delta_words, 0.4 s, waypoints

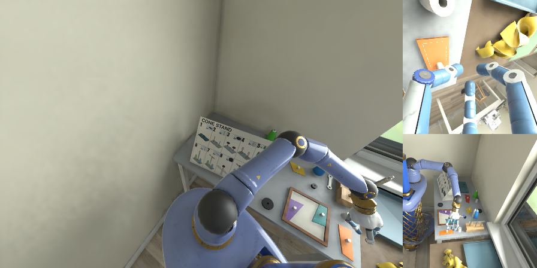R 687 741 86, 38 80 -47, 46 -61 -65, 25, tips 0 -20 146, 18 10 146, -18 10 147. Base. Camera 822, 0 76 66, 100 0 0

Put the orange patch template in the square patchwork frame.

R left 20 down 8 near 9 tipaway 3 cw 17 tipright 19 close 1t500500500i500500500m501500500 B500500500
